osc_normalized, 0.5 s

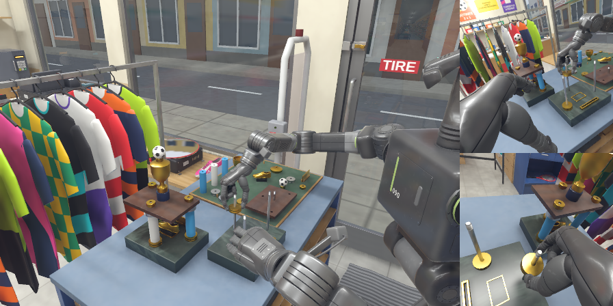R 520 -144 1052, -6 34 -94, 98 17 0, 20, tips 15 23 124, 15 72 126, 6 45 63, -10 43 56, -22 42 51. L 475 174 1138, -10 -56 -82, -64 67 -38, 96, tips 15 12 123, 21 -106 124, 4 -106 125, -13 -107 122, -28 -104 102. Base. Camera 563 691 1606, -3 -91 -40, -100 3 0

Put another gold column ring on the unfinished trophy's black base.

[-0.002, -0.001, -0.413, 0.016, 0.007, 0.001, 0.89, 0.000, 0.000, 0.000, 0.000, 0.000, 0.000, 0.000, 0.000, 0.000, 0.000, 0.000, 0.000, 0.000, 0.000, 0.000, 0.000, 0.000, 0.000, 0.000, 0.000, 0.000, -1.00, 0.000, 0.000, 0.000, 0.000, 0.000, 0.000, 0.000, 0.000, 0.000, 0.000, 0.000, 0.000, 0.000, 0.000, 0.000, 0.000, 0.000, 0.000]
